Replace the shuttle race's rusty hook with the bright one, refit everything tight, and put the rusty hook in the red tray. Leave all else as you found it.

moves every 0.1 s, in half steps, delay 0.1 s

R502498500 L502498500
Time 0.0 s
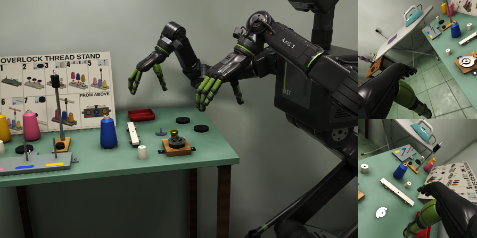C520 R470593587500600501404500473096t515488623i521606624m504606625r487607622l472604602e522595642 L523577495500600500596500528096t515512623i521394624m504394625r487393622l472396602e590556445

R502494500 L502494500
R502484500e500486500 L502484500e500488500
R502472500e500474500 L502472500e500474500
R502460500e500464500 L502460500e500462500
R502450500e498456498 L502452500e498458502
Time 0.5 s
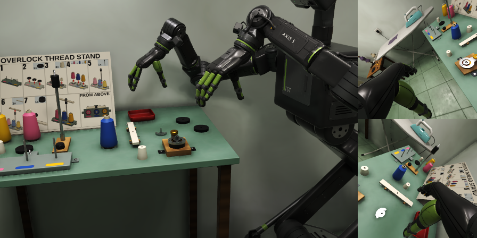C520 R470589587500600501404500473096t515488623i521606624m504606625r487607622l472604602e522592642 L523573495500600500596500528096t515512623i521394624m504394625r487393622l472396602e590553445

R502446500e497452497 L502448500e498454502
R502454500e498458498 L502454500e498458502
R502458500e500460498 L502458500e498460500
R502458500e500460500 L502458500e500458500
R502460500e500462500 L504460501e500460500
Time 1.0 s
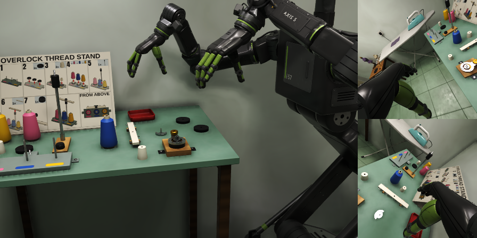C520 R470576587500600501404500473096t515488623i521606624m504606625r487607622l472604602e521580642 L523560495500600500596500528096t515512623i521394624m504394625r487393622l472396602e590542445

R504460501e500462500 L504460501e498462500
R504454501e500458500 L502454500e498458500
R502454500e500456500 L502454500e500456500
R502456500e500458500 L502456502e500458500
R502458502e500460500 L502458500e498460500
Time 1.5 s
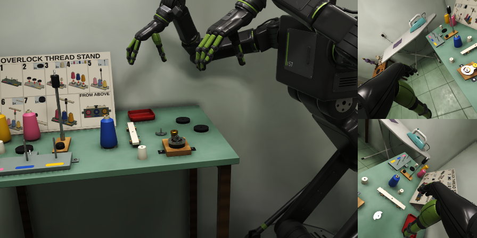C520 R470565587500600501404500473096t515488623i521606624m504606625r487607622l472604602e521569642 L523549495500600500596500528096t515512623i521394624m504394625r487393622l472396602e590530445

R502456502e500458500 L502456500e498458500
R502456500e500458500 L504456501e500458500
R502464500e502464500 L504464501e500464500
R502476500e503474503 L502476500e500472498
R502488500
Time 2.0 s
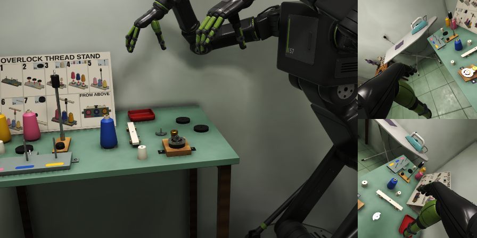C520 R470555587500600501404500473096t515488623i521606624m504606625r487607622l472604602e522558642 L523539495500600500596500528096t515512623i521394624m504394625r487393622l472396602e590519445

hold
hold
hold
hold
B500501499
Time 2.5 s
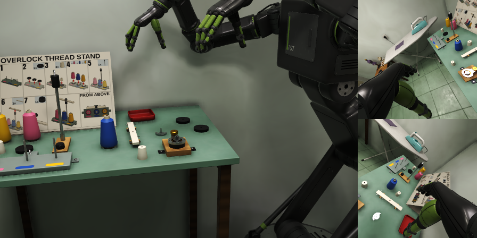C520 R470555587500600501404500473096t515488623i521606624m504606625r487607622l472604602e522556642 L523538495500600500596500528096t515512623i521394624m504394625r487393622l472396602e590517445

B501506492
B502517479
L503498496 B503529463
B505540450
B506549439
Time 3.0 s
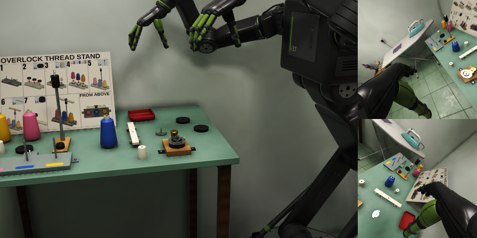C520 R473555592500600500402500480096t515488623i521606624m504606625r487607622l472604602e527556641 L518538495500600499598500520096t515512623i521394624m504394625r487393622l472396602e584518440

B507554432
B508556428
B509556429
B508554432
B507548439
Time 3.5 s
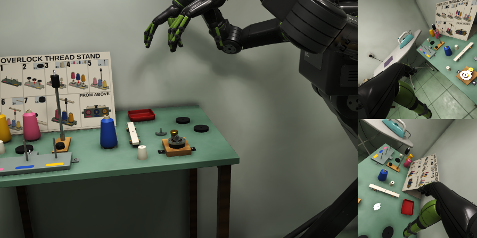C520 R486554598500600501400500506096t515488623i521606624m504606625r487607622l472604602e551556633 L505538492500600500600500495096t515512623i521394624m504394625r487393622l472396602e555517425

B505539450
B504529463
B502517478
hold
hold
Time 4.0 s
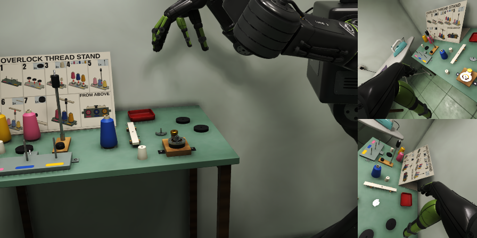C520 R493554600501600501402500520096t515488623i521606624m504606625r487607622l472604602e565556625 L497538493500600500598500480096t515512623i521394624m504394625r487393622l472396602e534517419

hold
hold
hold
hold
L501498498
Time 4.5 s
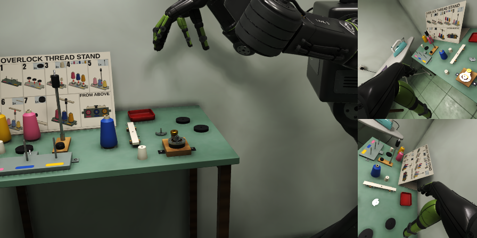C520 R493554601500600500402500520096t515488623i521606624m504606625r487607622l472604602e565556625 L497538494500600500598500480096t515512623i521394624m504394625r487393622l472396602e534517419

hold
hold
hold
L502498499r500504501
Li501500500m501500500r500524499l501512505
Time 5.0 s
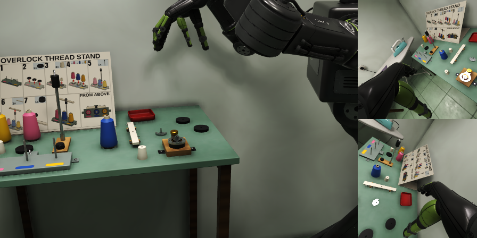C520 R493554601500600500402500520096t515488623i521606624m504606625r487607622l472604602e565556625 L497538494500600500598500480096t515512623i521394624m504394625r487393622l472396602e534517418

Li502500500m502500500r501557481l504543504
Li502500500r502559455l507562480
Lr503536450l505548456
Lr501510468l502520458
Ll500501477
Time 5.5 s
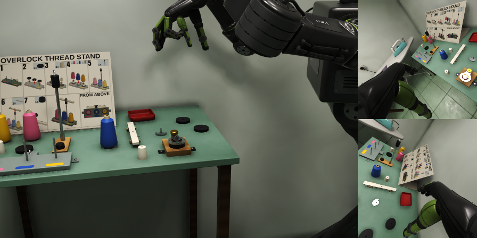C520 R493554601501600500402500520096t515488623i521606624m504606625r487607622l472604602e565556625 L497538494500600500598500480096t515512623i523394624m506394625r490460574l478462574e534517418

Lr500500498l500499493
Lr500500498
Ri499500500m500490500r500497501 Ll501500498
Ri497500500m500466493r500476499l501488505 Lr500500498
Ri495500500m501446471r501442481l504457504
Ri495500500m502452457r502441455l507438480 Lr500499499
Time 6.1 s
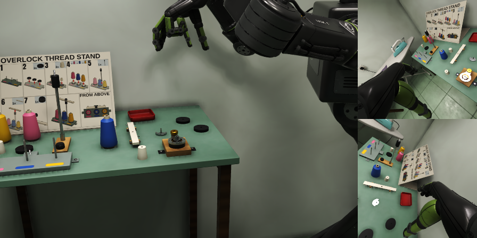C520 R493554601501600500402500520095t515488623i520606624m504591624r487598623l472601604e565556625 L497538494500600500598500480096t515512623i523394624m506394625r490461568l479461560e534517418

Rm501475463r502464451l505452456 Lr500499499
Rr501490469l502480458
Rm501498493l500499477
Rm501499495l500501493
Rm500500496r501500498l500501497
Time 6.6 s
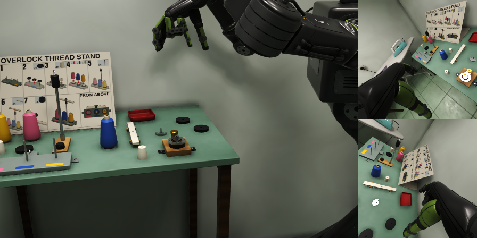C520 R493554601501600500402500520072t515488623i515605624m506544579r489539571l478539563e565556625 L497538494500600500598500480096t515512623i523394624m506394625r490460566l479461559e534517418

Rr501500498l501500498
Rr500501496
E497505
E491516
E487523
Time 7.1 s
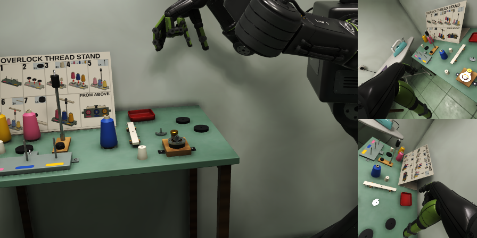C520 R493554601501600500402500520072t515488623i515605624m506544575r490540566l479539559e565556625 L497538494500600500598500480096t515512623i523394624m506394625r490460566l479461559e534517418

E489520
hold
hold
hold
hold
hold
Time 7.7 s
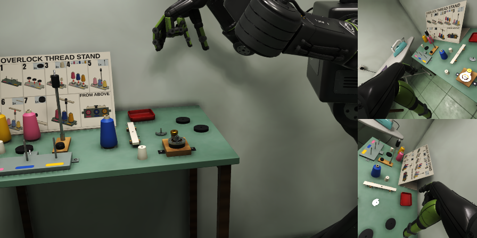C520 R493554601501600500402500520072t515488623i515605624m506544575r490540566l479539559e565556625 L497538494500600500598500480096t515512623i523394624m506394625r490460566l479461559e534517418

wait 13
R501500497t500501501i500498501 L503500501t500499500i501501500m500501500
R503508489501502502500t500512501i500483499e503498503 L497510505500508500500t500488501i500515501m500512500
R503518476e506500506 L490526509500518500500i500515501
R503534459501504502500t500513501i500487495e501510497 L482546516500530500500t500486501i500513500m500512500
R503548444501508502500i501487483 L475566525500542500500t500489500i500511500m500512500
R502562428499508504500t500504497i501489485 L465584535502554499500t500488500i500512500m500512500
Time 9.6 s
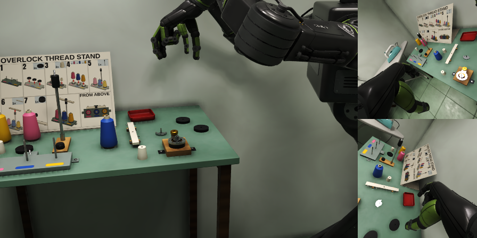C520 R493560594499600501403499523048t515502625i515586621m506544575r490540566l479539559e565557625 L494546497500600499593500464073t515498625i523411625m506408625r490460566l479461559e534521418

R500572418499508504500t500506493i501491490 L458598539502560499500t500488500i500512500m500512500
R501578413501510502500t500511485i501491498 L457602542502564499500t500489500i500505500m500510500
R502576411501510502500t501510484i501495500 L457604542503566501500t500497500i500503500m500505500
R503576413501510502500t501510489i501496500 L457604542503568501500t500498500m500504500e480554536
R503576413501510502500t501509495i500498500 L457604543503566501500t500497499i500503499m500503499e473550553
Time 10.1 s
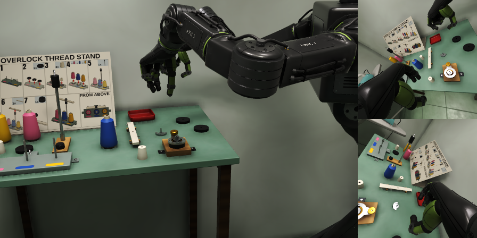C520 R493581571497600501405496531026t516516609i517570608m506544575r490540566l479539559e562569615 L482573507500600499559499419045t515484625i523424625m506423625r490460566l479461559e531537421

R501578413501510504500t500505499 L457602543503566501500t501481496i499510498m500510497r500500497l500500498
R502578415501510504500t500505498i501492497m500500498r500500499l500500499 L459602543503564501500t500493499i500503500m500503499r500500499l501500500
R501570420501510504500t500499500i500499500m501500500r500501500l500500501 L460584538503558501500t500504501i501497501m501497501l500500501
R503568425501510502500t500502500i500499500l500500501 L468574532501550502500i501494501r500500501
R503556440501508502500i499504501m500500501 L478552524501536504500m500497501
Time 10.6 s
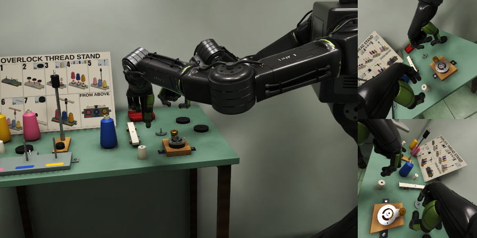C520 R493601549494600503408493540017t516523606i517566607m506544574r490540566l479539559e559580598 L470600517501600500505500400036t515478624i524427625m506427625r490460565l479461559e523551440

R504544454499506503500t501502500e499514465 L489534516501524504500
R503540472499502504500r500499500 L496514508501512502500
R503538484
R503524495501500502500
R502506499
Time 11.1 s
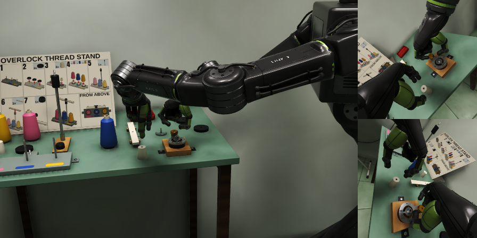C520 R493614539492600503410491543016t517525606i517569608m506544574r490540566l478539560e560585589 L468607520500600500490500400041t515481624i524425625m506425625r490460566l478461560e522555452

hold
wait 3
R503496503
L504496501
hold
R503496501 L503496501
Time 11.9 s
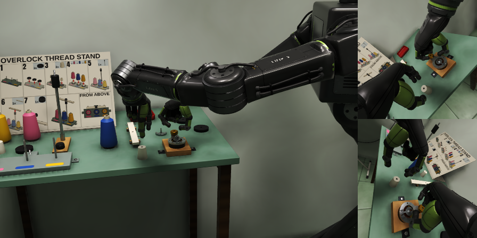C520 R493614539492600504410491543016t517525606i517569608m506544574r490540566l478539560e561586589 L468607520500600500490500400041t515481624i524425625m506425625r490460566l478461560e522555451

hold
hold
R507512502
R509526501
R507532502
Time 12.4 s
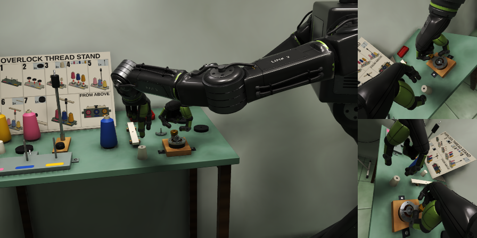C520 R494616539492600504410491543016t517525606i517569608m506544574r490540566l478539560e561586590 L468607520500600500490500400041t515481624i524425625m506425625r490460566l478461560e521555451

R504530501
R503524501
R502516499
R502508499
hold
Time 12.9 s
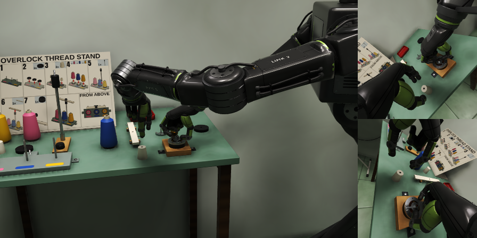C520 R494622539492600504410491543016t517525606i517569608m506544574r490540566l478539560e564589590 L468607520500600500490500400041t515481624i524425625m506425625r490460566l478461560e521555451

R503498501
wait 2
R503500501
Rt500505500i500495500
hold
R502498499i501495500
Rt500498500i501495500
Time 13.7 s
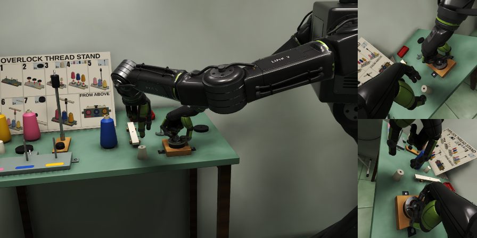C520 R494623540492600504410491543012t517527606i517565608m506544574r490540566l478539560e564589590 L468607520500600500490500400041t515481624i524425625m506425625r490460566l478461560e522555451

Ri501495500
Ri500495500
Ri500495500
Ri500495500
Ri501495500
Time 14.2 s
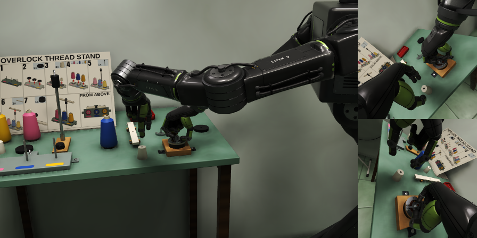C520 R494623539492600504410491543010t517526606i518559608m506543574r490540566l478539560e564589589 L468607520500600500490500400041t515481624i524425625m506425625r490460566l478461560e521555451

Ri501495500
Rt500507498i501494496m500500499r500501499l500500499
Rt502517493i503486489m500500497r500500497l501500497
Rt503525487i505479482r500500497
Rt503524487i506478481m500500497r500500497l501501497
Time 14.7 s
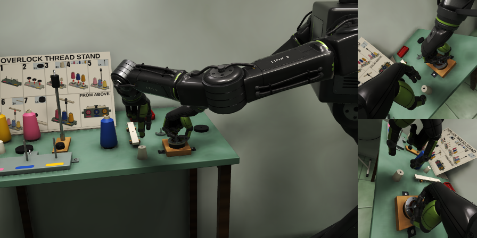C520 R494623540492600504410491543002t518532605i519554607m506544572r490540564l479539558e564589589 L468607520500600500490500400041t515481624i524425625m506425625r490460566l478461560e521555451

Rt503525485i506474479m500500497r500500497l501500497
Rt504525484i507473478m500500497r500500497l501500498
Rt504524483i507473476m500500497r500500497l500500498 L502498499
Rm500500497r500501497l500500498
hold
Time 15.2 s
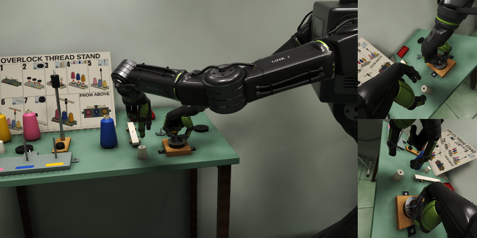C520 R494622539492600503410491542000t517534606i519555609m506544568r490540560l479540554e564589590 L468607520500600500490500400041t515481624i524425625m506425625r490460566l478461560e521555451

Ri507472475m500500497r500501498l500501498
R501496502
R501490502
R503484501m500501498r500501499l500501499
R503480501
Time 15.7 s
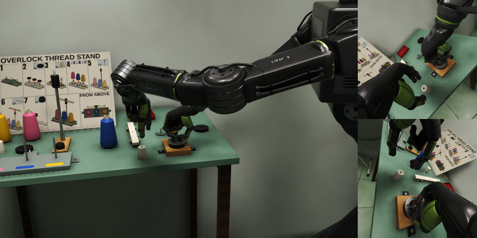C520 R494622539492600504410492542000t517535607i519555609m506544564r490541557l478541552e564589590 L468607520500600500490500400041t515481624i524425625m506425625r490460566l478461560e522555451

R503476501
R503486501i507472474r499501499
hold
hold
hold
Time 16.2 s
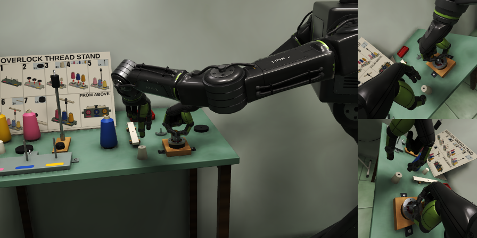C520 R494619539492600503410491543000t519535607i519555609m506545563r490542556l478541551e563588589 L468607520500600500490500400041t515481624i524425625m506425625r490460566l478461560e522555451

hold
R504480505t502521483i507473476r500501499e491488505
R505464509t501518487i506476480m500501499l500501499
R506468523t500513490i505479484
R509480539t500509493i504483488r500501499
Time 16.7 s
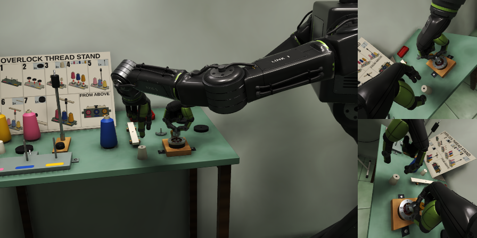C520 R494615541492600503410491543000t518535607i518555609m506545562r490543556l478542551e562586591 L468607520500600500490500400041t515481624i524425625m506425625r490460566l478461560e522554451

R511488559t499505495i503486491
R514494575t499504496i503488492
R517500591t499503497i502489493e537494574
R519500601t499502498i502490494m500500501e543488580
R518498606i501491494r500500501e550486581
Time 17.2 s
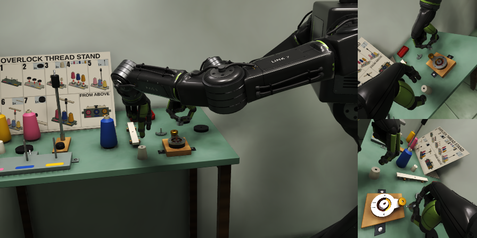C520 R498613560492600504410491543001t518534607i522555609m506546562r490544555l478542550e568586605 L468607520500600500490500400041t515481624i524425625m506425625r490460566l478461560e522555451

R520498605t499501498i499492495e555482577
R520500605
R519498603
R519500603
R517500604
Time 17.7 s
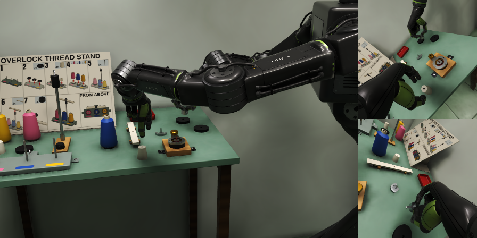C520 R503613588492600503410491543002t518533607i521554609m506546563r490544556l478542550e584581625 L468607520500600500490500400041t515481624i524425625m506425625r490460566l478461560e522555451

R517500604e558460555
R519498601
R518498599
R517500591
R514504573
